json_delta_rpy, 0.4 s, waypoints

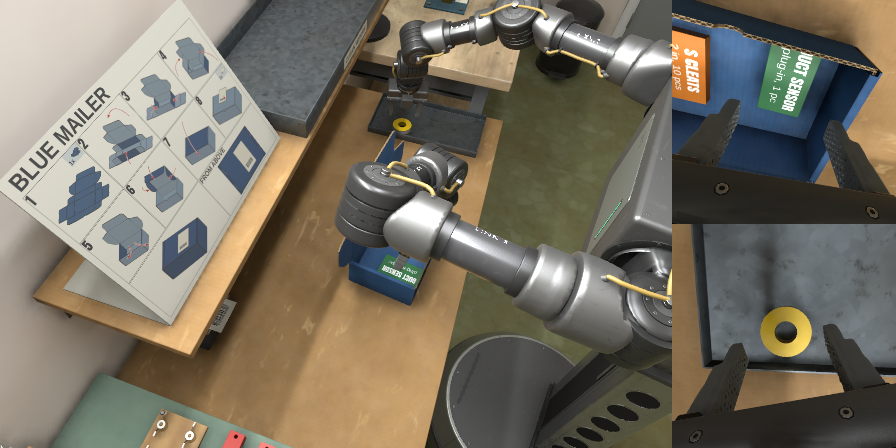R 665 -390 74, 10 -22 -97, -91 -41 0, 67. L 446 76 112, 16 -1 -99, -8 100 -2, 74. Base. Camera 269 705 1073, 29 -52 -80, -87 -50 0

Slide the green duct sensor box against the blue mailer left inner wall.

{"right": {"position": {"x": 0.3, "y": 0.6, "z": -0.1}}, "left": {"position": {"x": -0.7, "y": -1.1, "z": -90.5}, "rotation": {"roll": 1.0, "pitch": -0.6, "yaw": -0.9}}}
